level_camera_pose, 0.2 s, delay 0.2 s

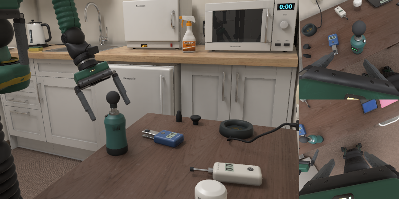R -341 90 627, 0 100 0, -55 0 -84, 110. L -136 277 839, 44 83 -34, -84 25 -47, 110. Camera 385, -1 29 96, 100 4 0
R415522407500600500445500416110 L466569460544583466416525453110

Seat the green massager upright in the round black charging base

L464574455546569445418510444110
